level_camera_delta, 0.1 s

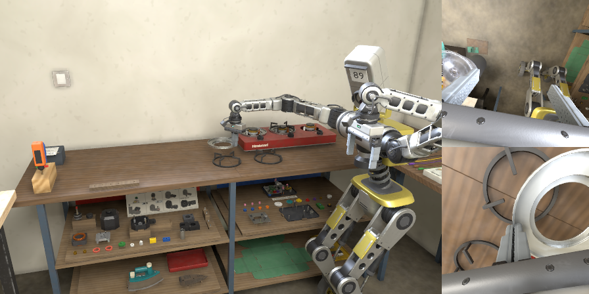R 80 690 1879, 0 100 0, -80 0 60, 1. L 452 445 1089, 0 100 0, -25 0 97, 110. Base. Camera 789, 0 35 94, 100 -1 0

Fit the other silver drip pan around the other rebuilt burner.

R539483528499516501499 L500500500
